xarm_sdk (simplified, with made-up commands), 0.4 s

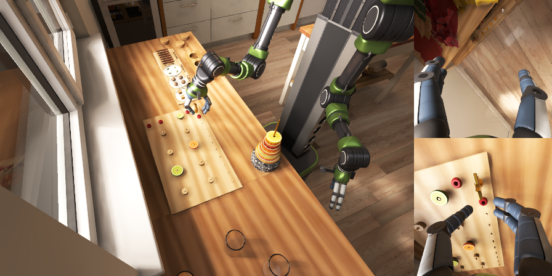R 596 -118 894, -1 4 -100, -95 31 2, 36, tips 0 -27 146, 12 26 147, -12 27 147. L 289 477 717, 31 34 -89, -76 -47 -45, 126, tips 0 75 145, 12 -74 147, -12 -74 147. Base. Camera 959 524 1640, -33 -52 -79, -84 54 0
right.set_servo_cartesian([595.9, -118.4, 894.1, 178.9, 2.3, -107.8])
right.set_gripper_position(245)
right.move_thumb(0.0, -26.9, 145.7)
right.move_index(11.5, 26.4, 146.9)
right.move_middle(-11.5, 26.6, 147.2)
left.set_servo_cartesian([288.9, 477.2, 717.3, -153.4, 6.5, -55.2])
left.set_gripper_position(850)
left.move_thumb(0.0, 75.2, 145.4)
left.move_index(11.5, -74.1, 146.5)
left.move_middle(-11.5, -74.1, 146.5)
base.move(0.0, 0.0, 0.0)

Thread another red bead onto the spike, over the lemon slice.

right.set_servo_cartesian([595.9, -118.0, 868.2, 178.9, 2.3, -107.8])
right.set_gripper_position(155)
right.move_thumb(0.0, -20.1, 145.7)
right.move_index(11.5, 18.3, 147.0)
right.move_middle(-11.5, 17.4, 147.3)
left.set_servo_cartesian([288.9, 477.4, 717.2, -153.4, 6.5, -55.2])
